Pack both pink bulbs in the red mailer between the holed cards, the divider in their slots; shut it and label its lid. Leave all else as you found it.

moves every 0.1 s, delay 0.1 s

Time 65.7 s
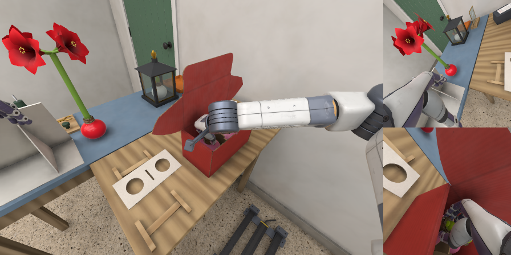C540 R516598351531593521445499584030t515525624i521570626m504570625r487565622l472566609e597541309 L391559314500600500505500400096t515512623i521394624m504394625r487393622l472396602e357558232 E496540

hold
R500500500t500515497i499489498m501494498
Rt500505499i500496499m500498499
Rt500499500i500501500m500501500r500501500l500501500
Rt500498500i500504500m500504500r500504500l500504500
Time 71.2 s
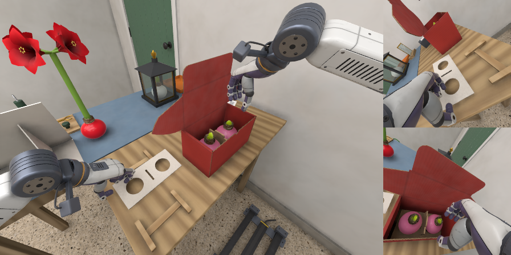C540 R537559352500600500469500595051t515514624i521579626m504580625r487580621l472581609e616533292 L442614310498600502431500428021t517478606i517428607m506457574r490460566l479461559e367593243 E496540

L502518498
L500516499
L500513500
L500508500
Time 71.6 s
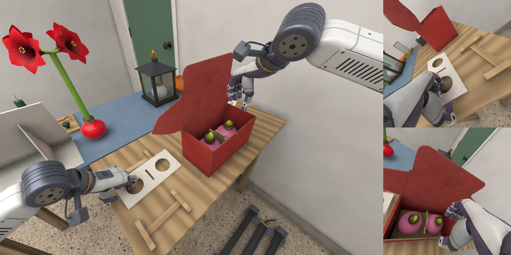C540 R537559352500600500469500595051t515514624i521579626m504580625r487580621l472581609e616533292 L443622309498600502430500428021t517478606i517428607m506457574r490460566l479461559e368595239 E496540

hold
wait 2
Lt501495500i501505500
hold
Li500505500
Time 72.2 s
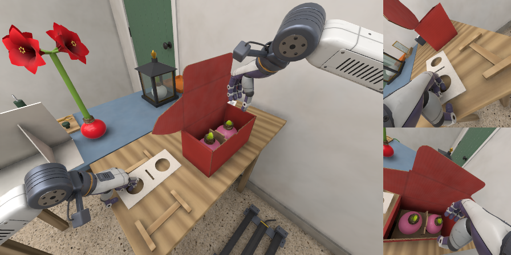C540 R537559352500600500470500595051t515514624i521579626m504580625r487580621l472581609e616533292 L443623309498600502431500428020t517478606i517429607m506457574r490460566l479461559e368596238 E496540

Li500505500
Lt500499500i500505500
Lt500498500i501505500
Lt500497500i501505500
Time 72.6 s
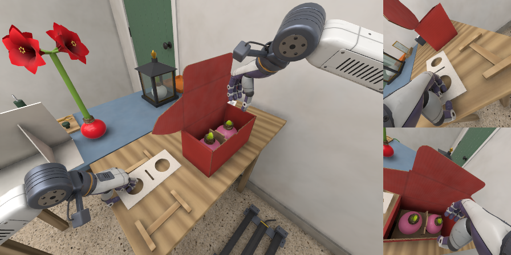C540 R537559352500600500470500595051t515514624i521579626m504580625r487580621l472581609e616533292 L443623309498600502431500428012t518473606i518435608m506457574r490460566l479461559e368596238 E496540

Lt500500499i500501500
Lt500498499i500503498m500500498r500500498l500500498
Lt500497499m500500497r500500497l501500497
Lt500496499i501504498m500500497
Lm500500497r500500497l501499497
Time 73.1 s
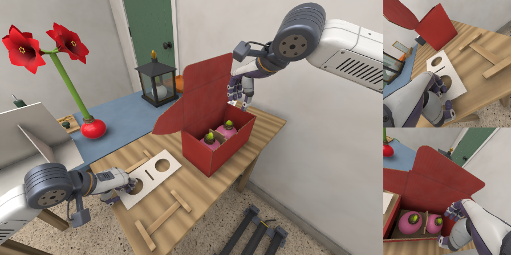C540 R537559352500600500470500595051t515514624i521579626m504580625r487580621l472581609e616533292 L443623309498600502431500428010t517472606i518437608m506457572r490460564l478461558e368596238 E496540

Lm500500497r500500497
Lm500500497l500500498
Lm500500497r500500497l500500498
hold
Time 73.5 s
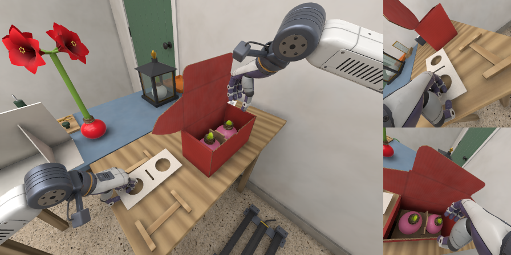C540 R537559352500600500470500595051t515514624i521579626m504580625r487580621l472581609e616533292 L443623309498600502431500428010t518471607i518437608m506456569r490460561l479460555e368596238 E496540

Lm500500497r500499498l500499498
hold
hold
Lm500499499r500499499l500499499
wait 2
L500497500
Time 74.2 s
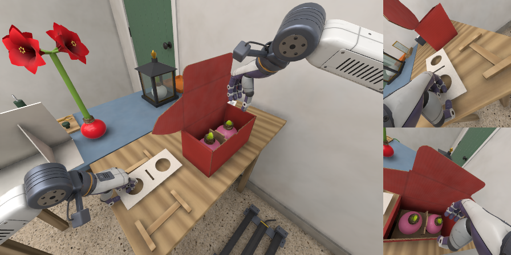C540 R537559352500600500470500595051t515514624i521579626m504580625r487580621l472581609e616533292 L443623309498600502431500428010t518471607i518437608m506456564r490458558l478459552e368596238 E496540

L500494500
L500490500
L500488500
L500486500
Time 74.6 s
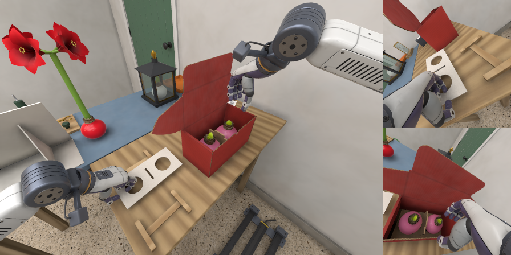C540 R537559352500600500470500595051t515514624i521579626m504580625r487580621l472581609e616533292 L443620309498600502431500428010t518471607i518436608m506456564r490458558l478459552e367595239 E496540

L500487500
L500489500
L500491500
hold
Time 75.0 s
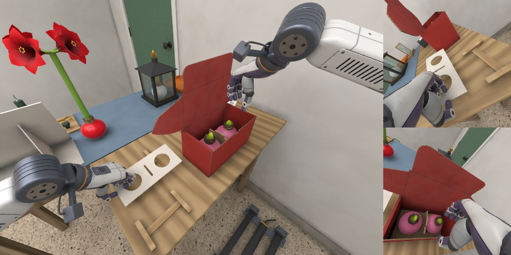C540 R537559352500600500470500595051t515514624i521579626m504580625r487580621l472581609e616533292 L443615309498600502431500428010t518471607i518436608m506456564r490458558l478459552e367594242 E496540

hold
hold
L494500503499501499500
L487500507497501498500
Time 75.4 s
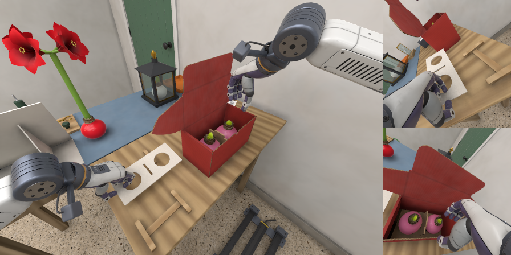C540 R537559352500600500470500595051t515514624i521579626m504580625r487580621l472581609e616533292 L443614309498600502430500428010t518471607i518436608m506456564r490458558l478459552e367593242 E496540

L476500512495501497500e496492495
L469500516493501496500
L465500518492501496500
L467501517492501496500
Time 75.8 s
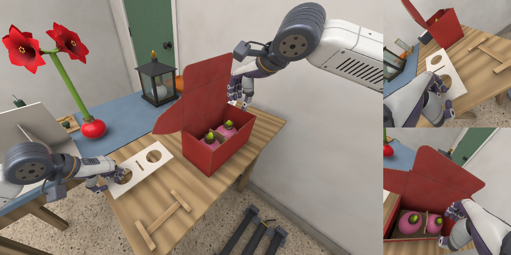C540 R537559352500600500470500595051t515514624i521579626m504580625r487580621l472581609e616533292 L433614314502600494429497429010t517471607i518436608m506456564r490458558l478459552e365590240 E496540

L476504513494500497500
L486508508497500498500
L494511503
L498512501
